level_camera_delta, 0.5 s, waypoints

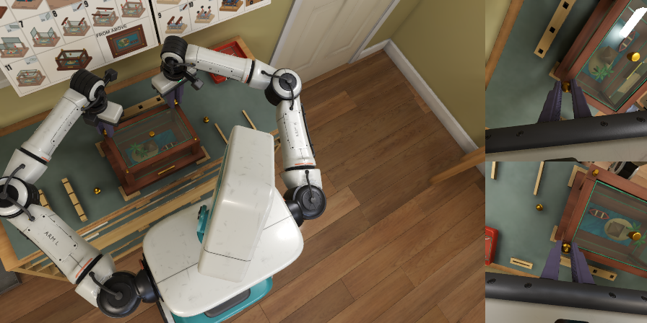R -39 1070 603, 0 100 -1, -73 0 -69, 18. L -236 1070 483, 0 100 0, 96 0 -29, 19. Base. Camera 1237, 16 92 35, 99 -17 0

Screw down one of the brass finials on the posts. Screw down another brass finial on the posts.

R500500500500609499482 L500500500500609500481 B500500500
